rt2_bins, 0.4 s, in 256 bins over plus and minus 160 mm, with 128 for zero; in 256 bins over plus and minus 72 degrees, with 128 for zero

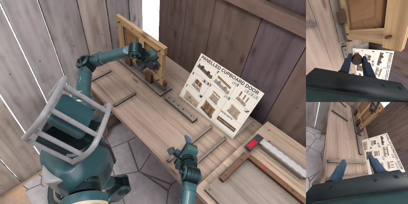R 462 10 224, 16 87 -46, 53 32 79, 67. L 447 487 270, 54 24 -81, 82 7 57, 30. Base. Camera 206 -525 1170, 14 64 -75, 98 -21 1

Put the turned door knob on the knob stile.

0 128 128 128 128 128 128 100 84 188 159 127 101 143 207 128 128 128
